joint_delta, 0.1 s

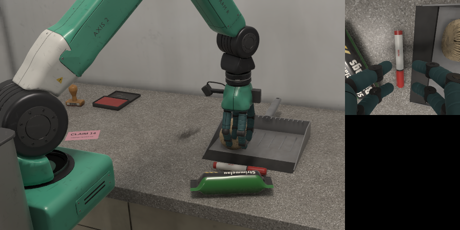R joints 29 44 101 1 35 -33, 500 -244 89, 1 1 -100, 100 5 1, 27, tips 19 -22 146, 18 22 146, -18 21 146, -18 -22 146. Torso joints 929. Camera -531 -587 637, 82 41 -40, 42 -90 -7

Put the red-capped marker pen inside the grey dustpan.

R504515506494483495493t500505499i500493498m500493498r500507498
